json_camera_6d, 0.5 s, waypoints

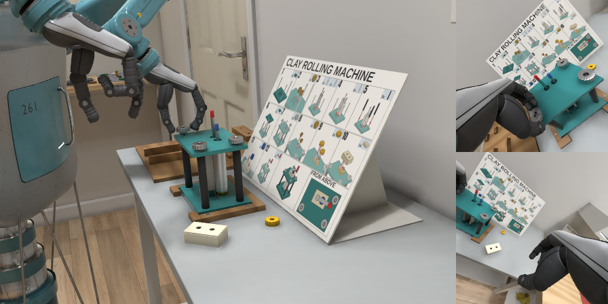R -160 -57 673, 8 95 29, 99 -10 6, 24, tips 15 19 125, 15 74 125, 6 43 74. L -95 -56 1022, 7 96 28, -93 17 -32, 34, tips 15 -22 124, 24 -72 125, 6 -72 125. Base. Camera 393, -8 -95 -29
{"right": {"position": [-0.160, -0.057, 0.673], "rotation": [-0.083, -0.288, 0.954, 0.994, -0.098, 0.057], "gripper": 0.024, "thumb": [0.015, 0.019, 0.125], "index": [0.015, 0.074, 0.125], "middle": [0.006, 0.043, 0.074]}, "left": {"position": [-0.095, -0.056, 1.022], "rotation": [0.353, 0.241, -0.904, -0.933, 0.168, -0.319], "gripper": 0.034, "thumb": [0.015, -0.022, 0.124], "index": [0.024, -0.072, 0.125], "middle": [0.006, -0.072, 0.125]}, "base": [0.000, 0.000, 0.000]}

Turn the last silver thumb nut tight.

{"right": {"position": [-0.160, -0.057, 0.673], "rotation": [-0.083, -0.289, 0.954, 0.994, -0.098, 0.057], "gripper": 0.025, "thumb": [0.015, 0.019, 0.125], "index": [0.015, 0.074, 0.125], "middle": [0.006, 0.044, 0.074]}, "left": {"position": [-0.095, -0.054, 1.023], "rotation": [0.756, 0.134, -0.641, -0.650, 0.268, -0.711], "gripper": 0.034, "thumb": [0.015, -0.022, 0.124], "index": [0.024, -0.072, 0.125], "middle": [0.006, -0.072, 0.125]}, "base": [0.000, 0.000, 0.000]}
